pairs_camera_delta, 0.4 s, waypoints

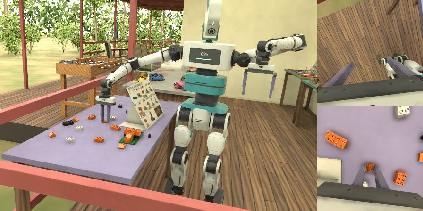R -361 104 1824, -7 96 26, -94 -15 30, 31. L 540 -63 1483, -7 96 26, -91 -17 38, 128. Base. Camera 618, 7 -96 -26

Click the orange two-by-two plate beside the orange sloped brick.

R: position x=+2 y=-16 z=-7 rotation rx=+0.0 ry=+0.0 rz=+0.0 grip=-30 | base forward=+0 left=+0 turn_left=+0.0
